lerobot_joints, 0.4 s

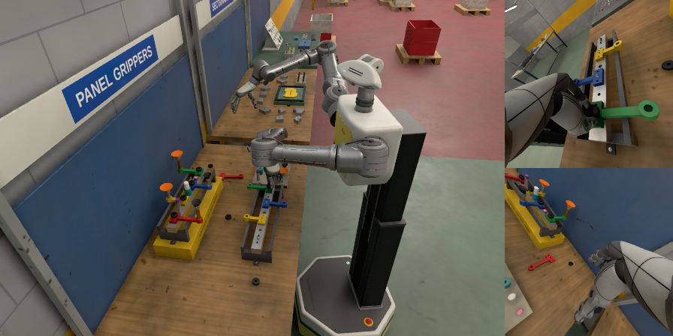R joints 98 117 -106 122 94 -42 12, 500 -551 333, 0 0 -100, 98 20 0, 104, tips 9 -10 133, 25 112 135, 7 113 135, -11 113 131. L joints 90 -5 -91 88 105 -103 -146, 401 -148 110, 0 0 -100, 23 -97 0, 10, tips 16 -33 133, 16 -70 134, 7 -49 68, -11 -46 60. Torso joints 842. Base. Camera 500 1125 1134, -1 -81 -58, -100 5 -5
{"right_j1.pos": 98.4, "right_j2.pos": 117.5, "right_j3.pos": -105.9, "right_j4.pos": 121.6, "right_j5.pos": 93.7, "right_j6.pos": -41.6, "right_j7.pos": 11.5, "right_grip.pos": 100, "right_thumb_x.pos": 8.8, "right_thumb_y.pos": -10.0, "right_thumb_z.pos": 133.1, "right_index_x.pos": 24.9, "right_index_y.pos": 112.3, "right_index_z.pos": 134.9, "right_middle_x.pos": 6.5, "right_middle_y.pos": 112.7, "right_middle_z.pos": 135.3, "right_ring_x.pos": -11.4, "right_ring_y.pos": 113.1, "right_ring_z.pos": 131.3, "left_j1.pos": 90.3, "left_j2.pos": -4.9, "left_j3.pos": -91.5, "left_j4.pos": 88.4, "left_j5.pos": 104.5, "left_j6.pos": -102.8, "left_j7.pos": -145.9, "left_grip.pos": 10, "left_thumb_x.pos": 15.8, "left_thumb_y.pos": -32.9, "left_thumb_z.pos": 133.1, "left_index_x.pos": 16.3, "left_index_y.pos": -69.8, "left_index_z.pos": 134.2, "left_middle_x.pos": 6.9, "left_middle_y.pos": -48.7, "left_middle_z.pos": 67.6, "left_ring_x.pos": -11.0, "left_ring_y.pos": -46.3, "left_ring_z.pos": 60.3, "t1.pos": 842.4, "forward.pos": 0.0, "left.pos": 0.0, "turn_left.pos": 0.0}

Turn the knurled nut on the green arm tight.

{"right_j1.pos": 98.1, "right_j2.pos": 116.8, "right_j3.pos": -106.2, "right_j4.pos": 121.1, "right_j5.pos": 93.6, "right_j6.pos": -41.2, "right_j7.pos": 11.6, "right_grip.pos": 100, "right_thumb_x.pos": 8.8, "right_thumb_y.pos": -9.9, "right_thumb_z.pos": 133.1, "right_index_x.pos": 24.9, "right_index_y.pos": 112.2, "right_index_z.pos": 134.9, "right_middle_x.pos": 6.5, "right_middle_y.pos": 112.7, "right_middle_z.pos": 135.4, "right_ring_x.pos": -11.4, "right_ring_y.pos": 113.1, "right_ring_z.pos": 131.4, "left_j1.pos": 92.2, "left_j2.pos": -5.6, "left_j3.pos": -94.9, "left_j4.pos": 93.1, "left_j5.pos": 97.3, "left_j6.pos": -103.4, "left_j7.pos": -158.5, "left_grip.pos": 0, "left_thumb_x.pos": 15.9, "left_thumb_y.pos": -42.9, "left_thumb_z.pos": 129.7, "left_index_x.pos": 17.3, "left_index_y.pos": -59.9, "left_index_z.pos": 131.2, "left_middle_x.pos": 6.9, "left_middle_y.pos": -48.0, "left_middle_z.pos": 67.8, "left_ring_x.pos": -11.0, "left_ring_y.pos": -46.0, "left_ring_z.pos": 60.0, "t1.pos": 844.0, "forward.pos": -0.2, "left.pos": 0.0, "turn_left.pos": 0.0}
